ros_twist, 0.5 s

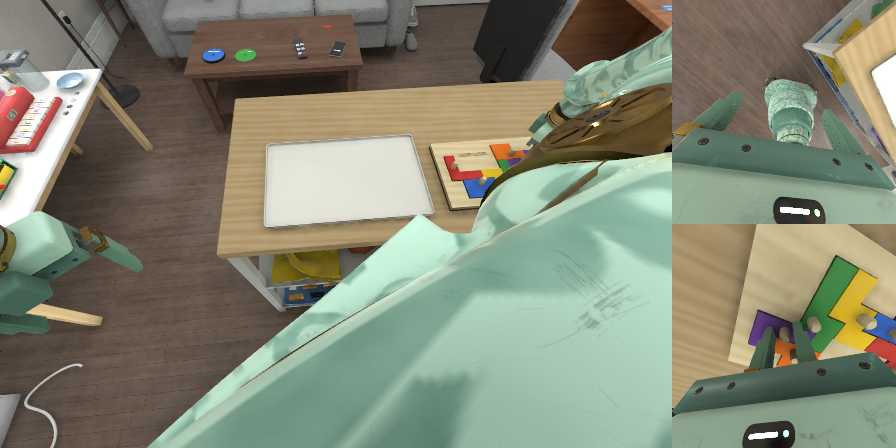R 141 -746 34, 0 0 -100, 0 100 0, 25. L 389 143 237, 0 0 -100, 0 -100 0, 110. Head -41 62. Camera 109 -42 589, 35 -31 -88, -66 -75 0

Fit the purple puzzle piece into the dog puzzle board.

right_twist: {linear: {x: 0.000, y: 0.005, z: 0.071}, angular: {x: 0.00, y: 0.00, z: 0.00}}
right_gripper: {position: 0.025}
left_twist: {linear: {x: 0.000, y: 0.000, z: 0.000}, angular: {x: 0.00, y: 0.00, z: 0.00}}
left_gripper: {position: 0.110}
head: {pan: 0.00, tilt: 0.00}
